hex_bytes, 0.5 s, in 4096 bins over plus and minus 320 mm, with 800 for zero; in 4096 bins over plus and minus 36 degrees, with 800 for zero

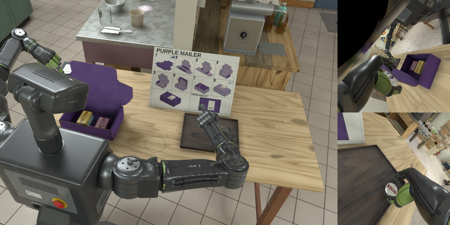R 288 1022 851, 1 100 -1, 97 -1 25, 37, tips 14 20 125, 23 73 125, 7 71 129, -10 41 57, -21 41 51. L -466 835 1087, 55 83 0, -61 41 68, 55, tips 15 -12 124, 24 -82 125, 7 -82 125, -10 -40 67, -21 -39 59. Base. Camera 1051, 3 70 71, 100 -5 0

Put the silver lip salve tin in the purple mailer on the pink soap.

800805774800800800C6D8078007FC8008008008037FD7F97FA8057FB8008008008008008008008008006E8800800800800800800800800800800800800800800800800800800
